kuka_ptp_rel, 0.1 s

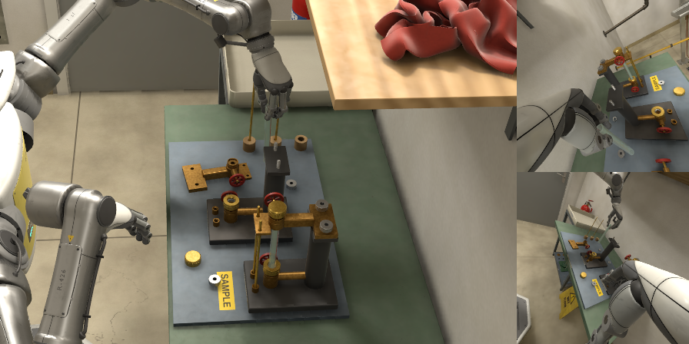R joints 43 89 15 131 -63 93 -153, 313 -260 298, 0 0 -100, 79 61 0, 104, tips 9 -10 133, 25 112 135, 7 113 135, -11 113 131. L joints 112 65 -90 93 126 -56 -16, 679 161 269, 1 1 -100, -46 89 0, 8, tips 16 -37 134, 26 -61 136, 7 -62 135, -12 -42 66. Torso joints 628. Base. Camera 385 -1308 1472, 14 72 -68, 99 -14 5

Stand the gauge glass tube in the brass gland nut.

R: PTP_REL {A1 0.14, A2 0.10, A3 -0.11, A4 -0.08, A5 0.07, A6 -0.03, A7 -0.03}
L: PTP_REL {A1 2.17, A2 -0.22, A3 -0.65, A4 3.38, A5 -0.90, A6 1.48, A7 4.15}
L: GRIP(0.0)
